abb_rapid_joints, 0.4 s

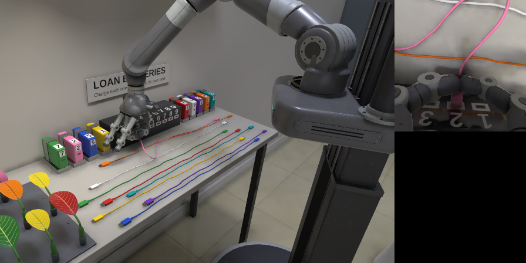R joints 37 65 35 92 147 -49 147, 620 -91 50, -4 7 -100, 41 91 5, 0, tips 0 -12 159, 30 119 162, 0 7 161, -30 119 162. Torso joints 863. Base. Camera 223 848 608, 16 -88 -46, -97 -22 8
MoveAbsJ [36.5,64.6,35.4,92.0,147.2,-48.8,146.7], vmax, fine, tool0;
g_MoveTo 0.0;
Set_thumb [0.0,-12.2,158.9];
Set_index [30.3,118.8,162.1];
Set_middle [0.0,7.2,161.2];
Set_ring [-30.3,118.8,162.1];
Set_torso [863.0];
Set_base [0.0,0.0,0.0];

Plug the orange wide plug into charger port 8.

MoveAbsJ [37.6,62.5,36.8,94.3,147.1,-49.5,148.0], vmax, fine, tool0;
g_MoveTo 23.0;
Set_thumb [0.0,-25.2,158.3];
Set_index [30.3,124.8,157.1];
Set_middle [0.0,21.2,160.2];
Set_ring [-30.3,124.8,157.1];
Set_base [0.1,0.0,0.0];
